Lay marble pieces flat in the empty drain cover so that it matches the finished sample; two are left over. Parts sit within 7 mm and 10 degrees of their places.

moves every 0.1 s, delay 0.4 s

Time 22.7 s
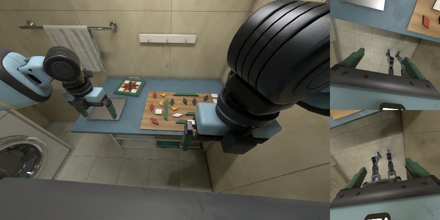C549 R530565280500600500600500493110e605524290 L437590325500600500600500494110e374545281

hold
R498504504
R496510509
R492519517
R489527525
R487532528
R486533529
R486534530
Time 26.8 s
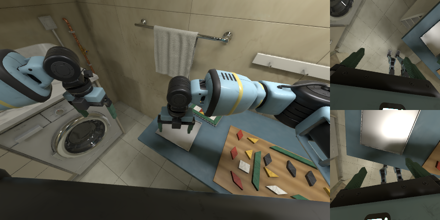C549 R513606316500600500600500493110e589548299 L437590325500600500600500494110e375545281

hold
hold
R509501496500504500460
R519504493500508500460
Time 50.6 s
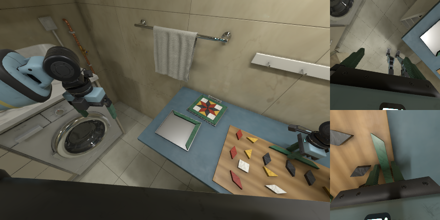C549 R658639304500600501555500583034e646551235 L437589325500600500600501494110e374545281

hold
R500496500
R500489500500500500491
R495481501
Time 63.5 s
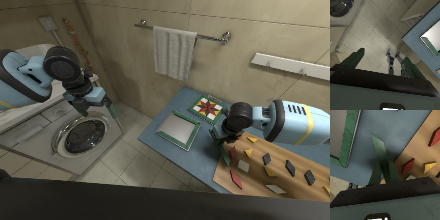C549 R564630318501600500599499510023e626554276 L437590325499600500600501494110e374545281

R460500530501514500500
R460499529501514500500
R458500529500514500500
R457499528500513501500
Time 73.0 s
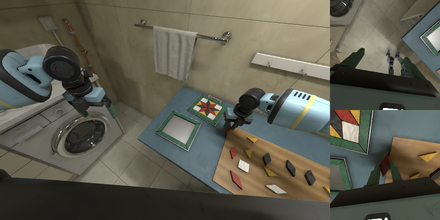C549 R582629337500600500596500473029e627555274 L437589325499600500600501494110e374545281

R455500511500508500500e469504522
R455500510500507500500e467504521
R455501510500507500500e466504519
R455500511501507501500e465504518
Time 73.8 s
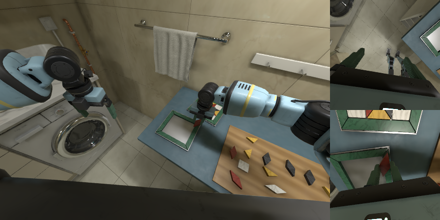C549 R544630346500600500589500453029e600558294 L437590325499600500600501494110e374545281

R493504502
hold
R500500500
hold
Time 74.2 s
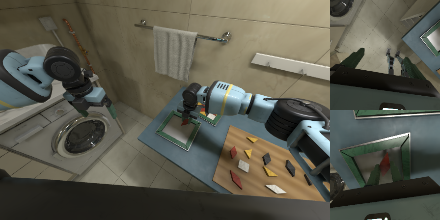C549 R532633349500600501585500447029e588561298 L437590325499600500600501494110e374545281

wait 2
R500504500500500501500
R501508500499500501500
R501509500
R500507500
R500508500
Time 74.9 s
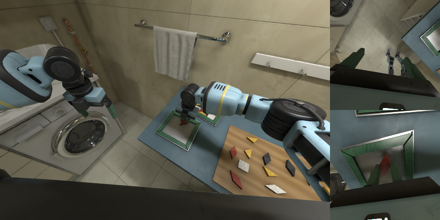C549 R531634349500600501585501447029e588562298 L437590325500600500600500494110e374545281

R500509500
R500508500
R499504500
R499502500
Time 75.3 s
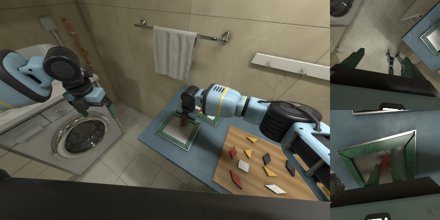C549 R532638349499600500585501447029e587564298 L437590325500600500600501494110e374545281

hold
hold
R500501500500500500510
R500501500500500500504
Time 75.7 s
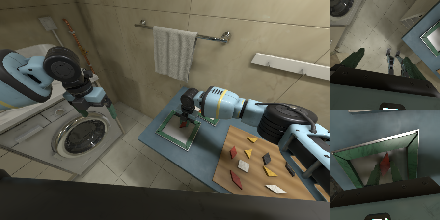C549 R531640349499600500585501447029e586565298 L437590325500600500600501494110e374545281

R501497500
R500489500
R504482497
R511478492500498500500
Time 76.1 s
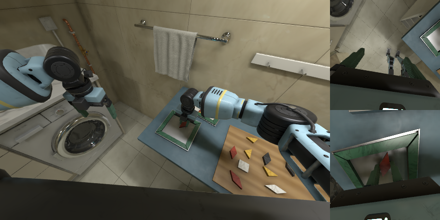C549 R531641349499600500585501447033e586565298 L437590325500600500600501494110e374545281

R522480484500495500500e531485493
R532487476500493500500e540487487
R538494471499492500500e544492481
R540498470499491500500e544494477
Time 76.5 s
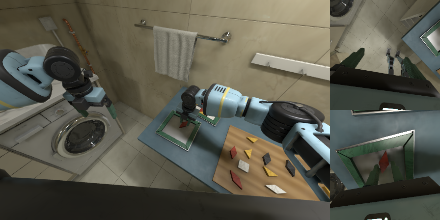C549 R534634347499600500585501448033e591562297 L437590325500600500600500494110e374545281

R540500470499491500500e542495474
R540500470500491500500e539495472
R540500470500491500500
R540501470499491500500
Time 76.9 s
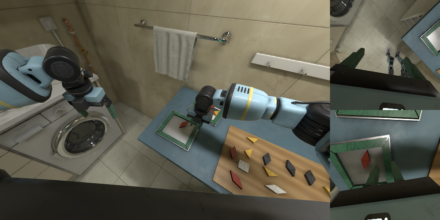C549 R549630335499600501591501459033e609557289 L437589325500600500600500494110e374545281

R540501471499491500500
R539500471500491500500
R537500471500492499500
R535502473499492499500
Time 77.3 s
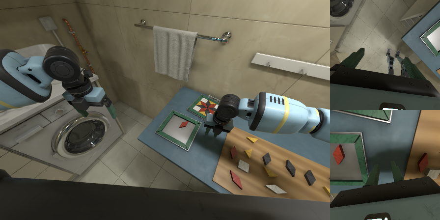C549 R569630321499600501596501473033e626555275 L437589325500600500600500494110e374545281

R528504480499494500500e516495472
R519507486500496500500e510496481
R510506492500497500500
R504503497
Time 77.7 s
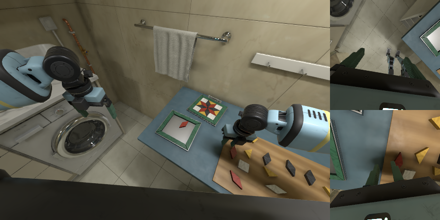C549 R585630309500600501599500485033e638553259 L437589325500600500600500494110e374545281

hold
hold
hold
hold
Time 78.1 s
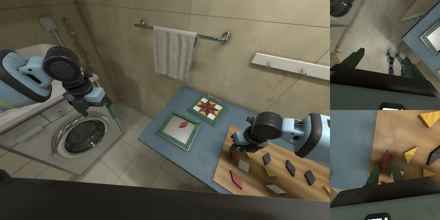C549 R589632306499600501599501489033e641552253 L437590325500600500600500494110e374545281

R501507501500501500508
R501514501
R500515500
R500512500
R500508500
R500505500
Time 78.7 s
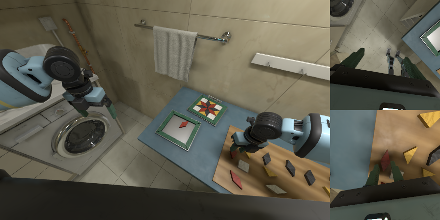C549 R589635306499600501599501488041e640554254 L437590325500600500600501494110e374545281

hold
hold
hold
R500500500500500500484
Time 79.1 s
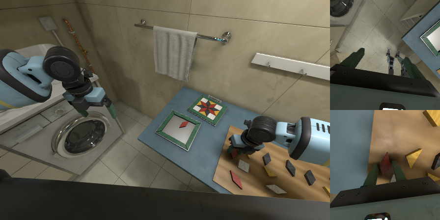C549 R589639306499600501599501488041e640555255 L437589325500600500600501494110e374545281

hold
hold
hold
R500496500
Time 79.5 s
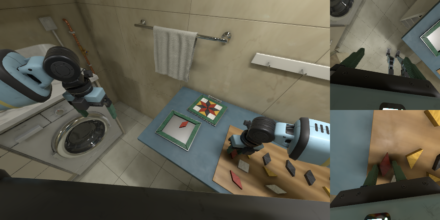C549 R589639306499600501599501488031e640555255 L437590325500600500600501494110e374545281

R500489500500500500494
R495481502500501500500
R487477505499502500500
R476481510499504500500
R464491516500506500500e482500532
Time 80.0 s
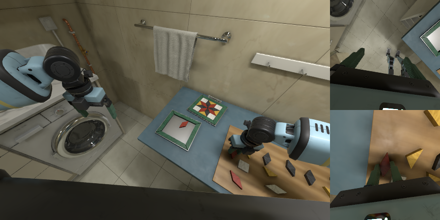C549 R589638306499600501599501488029e640555254 L437590325500600500600501494110e374545281

R457498518500507500500e476502538
R456500519501508500500e473505537
R456500519501508500500e471507535
R456500518500507500500e468507534
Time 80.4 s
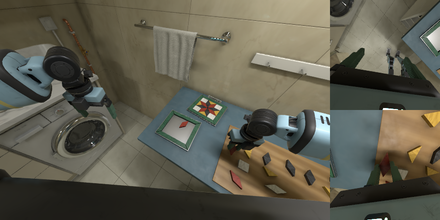C549 R579630310499600500598501482029e636553263 L437589325499600500600501494110e374545281

R456500518500507500500e466506531
R456500519501508500500e464505529
R455500519501508500500e463505527
R456500518501507500500e461506524
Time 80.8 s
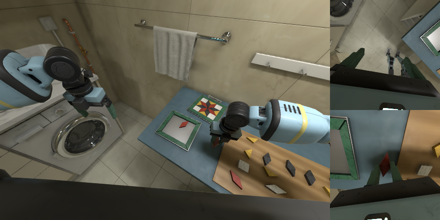C549 R561630317500600500596500472029e623556279 L437590325499600500600501494110e374545281

R456499518501507500500e460505521
R456499519500508501500e459504519
R458503517500507501500e459505516
R461507516501506500500e460507513
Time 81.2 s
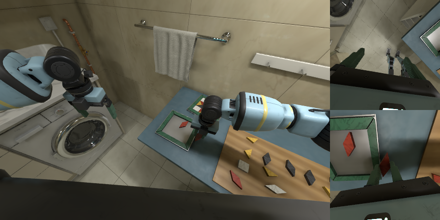C549 R540630327500600500592500460029e606559291 L437590325499600500600501494110e374545281

R469509513501505500500e467507509
R479509509501504500500
R489505505
R496503502
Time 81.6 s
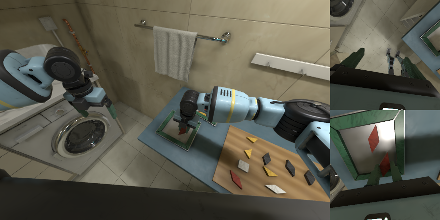C549 R521631335500600500587500450029e588561298 L437590325499600500600501494110e374545281

hold
hold
hold
hold
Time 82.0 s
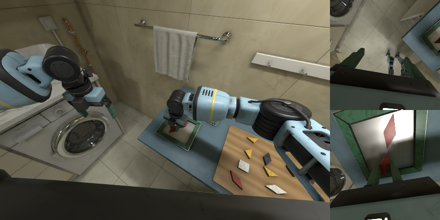C549 R515634337500600501585501447029e581562300 L437589325499600500600501494110e374545281

R500504501499501500500
R501508501
R500509501
R500507501
R501508500
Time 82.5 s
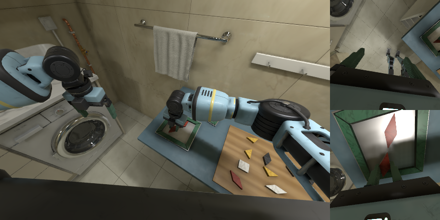C549 R515635337500600500584500446029e581563299 L437589325500600500600501494110e374545281

R502509500
R501507500
R500504500
hold
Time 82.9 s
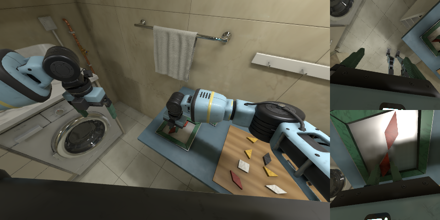C549 R515639337500600500584500446029e580565299 L437589325500600500600501494110e374545281

R500501499
hold
hold
R500501500499500500510
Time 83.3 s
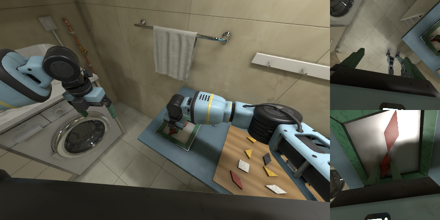C549 R515640337500600500584500446029e580566299 L437589325500600500600501494110e374545281

R500501500499500500504
R500499500
R500493500
R501486499
R506480494500499500500
R514478488500497500500
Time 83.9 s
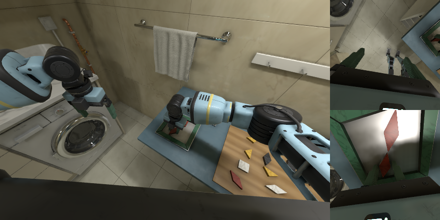C549 R515640337500600500584500446033e580566299 L437589325500600500600501494110e374545281

R524482479500495500500e533486494
R531489471500494500500e540489489
R534495468500494500500e542493485
R534499468500493500500
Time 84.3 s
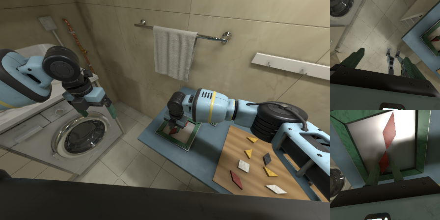C549 R518632335500600500585500448033e585562298 L437589325500600500600500494110e374545281

R534500468499493500500
R534500468499493500500
R535501468499493500500
R535501467499493500500
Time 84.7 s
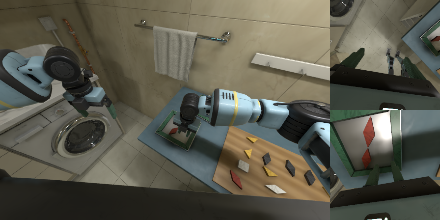C549 R531630323500600501589501455033e603559292 L437590325500600500600500494110e374545281

R534500467500494500500e533493472
R534500468500494500500
R534500469499493500500
R534500468499493500500
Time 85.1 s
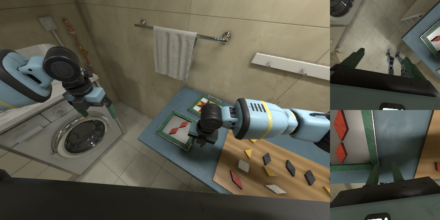C549 R548630307499600500594501466033e619558281 L437590325500600500600500494110e374545281

R534500468500494499500
R534501468500494499500
R531502470499494500500
R527503474499494500500
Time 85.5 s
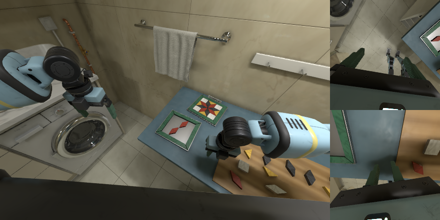C549 R563630293499600500597501476033e633555266 L437590325500600500600500494110e374545281

R520505482500496500500
R513507488500498500500
R506504494
R502501499
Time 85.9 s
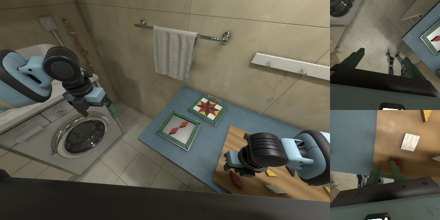C549 R575630281499600500599501484033e643553247 L437590325500600500600500494110e374545281

hold
hold
hold
R499508500500499499508
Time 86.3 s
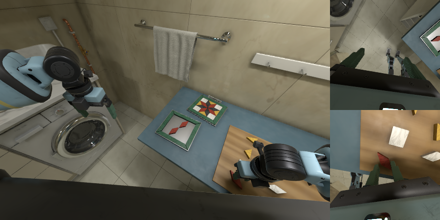C549 R580632277499600500599501487033e645553241 L437590325500600500600500494110e374545281

R499515499
R499516499e497503508
R500512500
R500508500
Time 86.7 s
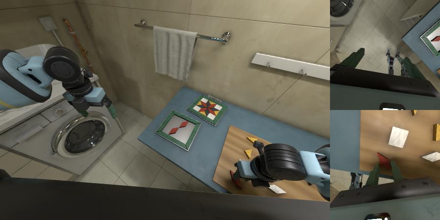C549 R580634277500600501599500488038e645554242 L437590325500600500600501494110e374545281

R500506499
R500503500
hold
hold
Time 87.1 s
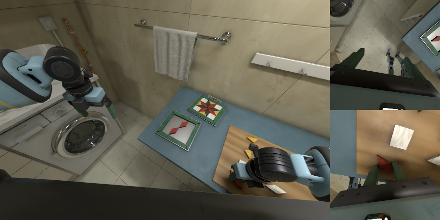C549 R580639277500600500599500488041e644555244 L437590325499600500600501494110e374545281

R500500500500500500484
hold
hold
hold
R500499500
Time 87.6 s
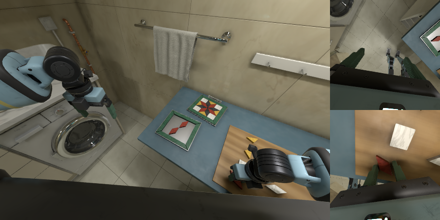C549 R580640277500600500599500488041e644555245 L437590325500600500600501494110e374545281

R500492500500500500494
R499484502
R493479508500499500500
R486478516499497500500
R476485527499495500500
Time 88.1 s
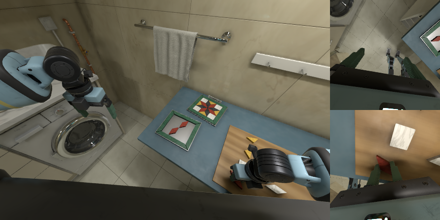C549 R580638277500600500599500488029e644555244 L437590325500600500600501494110e374545281

R469494537500494500500
R465499540501494500500
R465499540501493500500e469502547
R465499540501493500500e467500544
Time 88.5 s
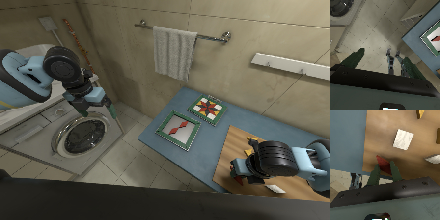C549 R574630284500600500600500492029e641553253 L437589325499600500600501494110e374545281

R465500540500493500500e466501539
R466501540500493500500e464503535
R466499541501493500500e464502531
R466500540501493500500e462502528
